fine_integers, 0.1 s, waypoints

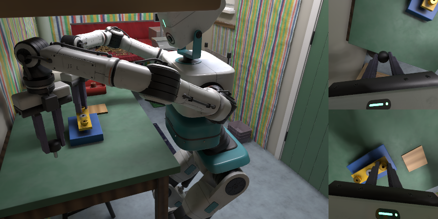R 493 -80 84, 0 0 -100, -55 -83 0, 26. L 559 261 145, 1 -1 -100, -83 -55 0, 35. Base. Camera 429 913 561, -25 -85 -46, -96 27 1
49280,-7960,8376,-30061,9104,18,2646,55871,26113,14502,27649,-14863,123,3458,0,0,0

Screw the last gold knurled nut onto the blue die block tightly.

49301,-8042,8356,-25052,18960,6,1535,55920,26066,14564,27685,-14813,57,2373,12,4,-2
